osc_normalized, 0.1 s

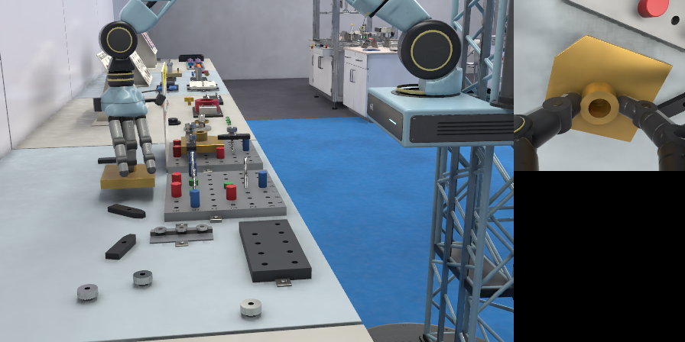R 775 50 82, -1 4 -100, -38 93 4, 32, tips 0 -29 175, 30 107 171, 0 26 178, -30 106 171. Base. Camera 522 1415 427, -4 -96 -27, -100 4 -1

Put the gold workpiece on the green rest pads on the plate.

[-0.078, 0.018, 0.095, 0.000, 0.000, 0.000, 0.77, 0.000, 0.000, 0.000, 0.000, 0.000, 0.000, 0.000, 0.000, 0.000, 0.000, -0.009, 0.005, 0.000, 0.000, 0.000]
